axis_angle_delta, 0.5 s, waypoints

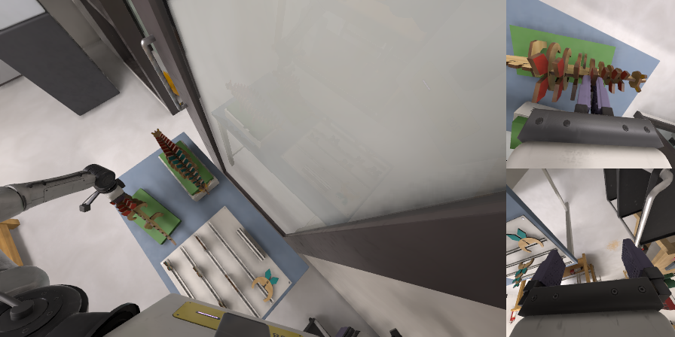R -23 -370 244, -30 7 -95, -62 -77 14, 94. L 243 631 192, -30 11 -95, 36 93 0, 6. Camera 215 13 980, 36 9 -93, 24 -97 0

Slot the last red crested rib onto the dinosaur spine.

right position: 0.0 0.0 0.0
left position: 0.0 -0.1 -2.2; rotation: -0.49 -0.51 -0.71 0.2; gripper: 2.1
